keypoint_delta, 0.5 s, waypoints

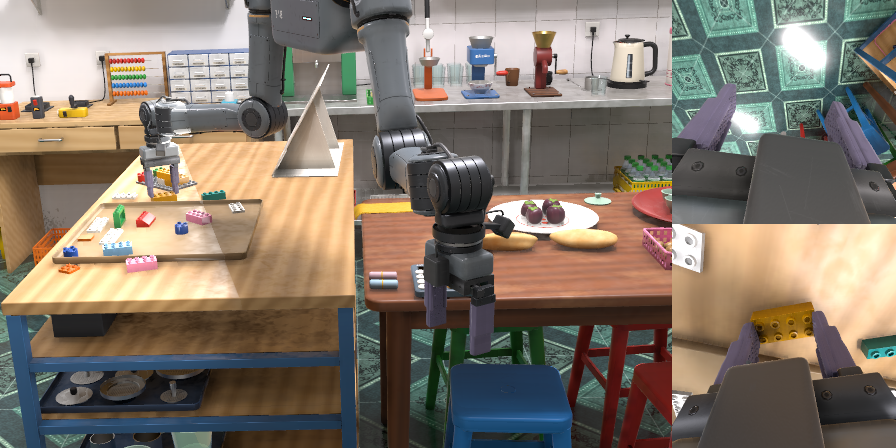R -483 645 2279, 0 100 0, 90 0 43, 57. L 151 528 1113, 0 100 0, -46 0 89, 94. Base. Camera 1527, -1 31 95, 100 3 0

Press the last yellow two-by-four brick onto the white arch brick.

R500471507508500506492500493 B500500500
